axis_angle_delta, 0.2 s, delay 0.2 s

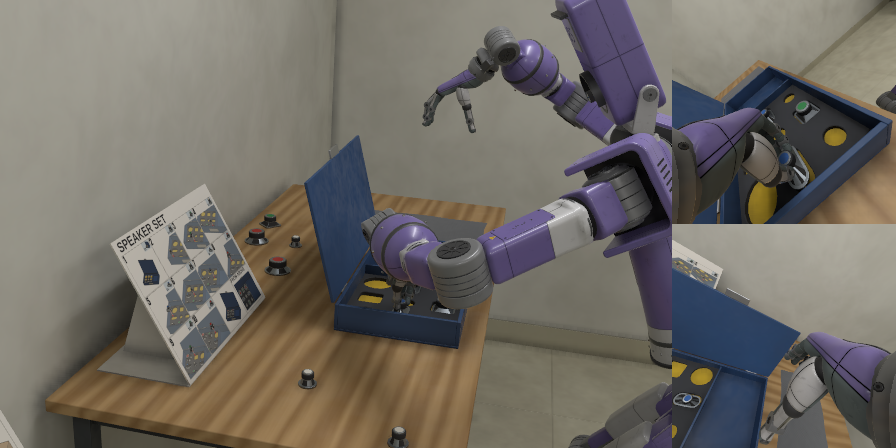R 538 -188 396, 0 0 -100, 100 0 0, 96, tips 15 -12 123, 21 106 124, 4 106 125, -13 107 122. L 484 140 66, 0 0 -100, -12 99 0, 19, tips 14 -31 124, 24 -65 125, 6 -65 125, -10 -43 56. Base. Camera -154 1577 771, 46 -83 -32, -86 -50 4

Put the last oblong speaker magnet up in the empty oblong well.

right position: 0.0 0.0 0.0
left position: 0.0 0.1 -0.2; rotation: 0.12 -0.47 0.88 0.1; gripper: 0.4; thumb: 0.2 -1.9 -0.6; index: -0.2 1.0 -0.3; middle: 0.0 0.9 -0.4; ring: 0.0 0.0 0.0
